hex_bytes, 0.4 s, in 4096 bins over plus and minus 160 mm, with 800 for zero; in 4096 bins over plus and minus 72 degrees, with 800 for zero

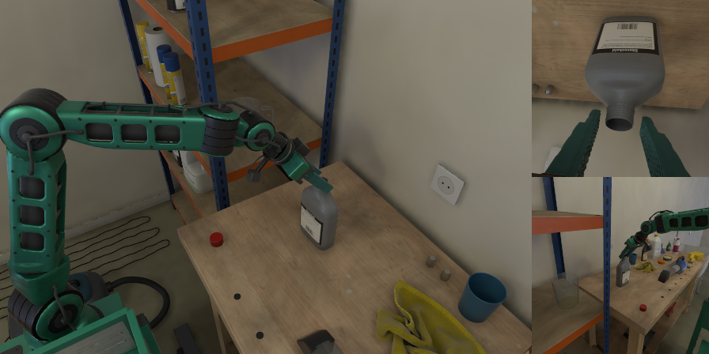R 126 700 746, 59 77 25, -39 0 92, 51. Camera 924, -1 68 74, 100 2 0

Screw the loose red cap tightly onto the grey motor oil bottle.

8017FE7D48008008008FA
